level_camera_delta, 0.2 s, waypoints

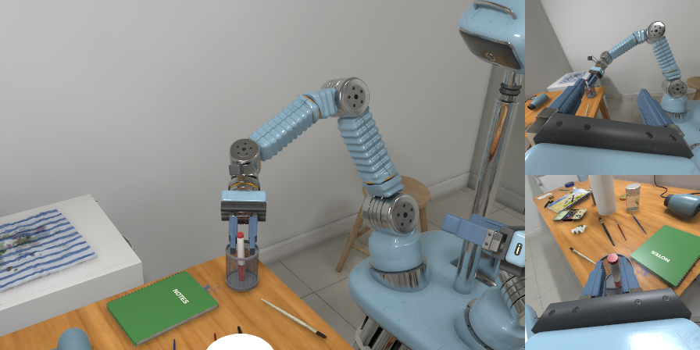R -29 644 912, 0 45 -90, -100 -1 -1, 28. L 347 491 770, -68 7 73, 70 38 61, 94. Camera 1372, 1 47 88, 100 -2 0

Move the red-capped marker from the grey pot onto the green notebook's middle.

R500494502501500498503 L499500500500500500500
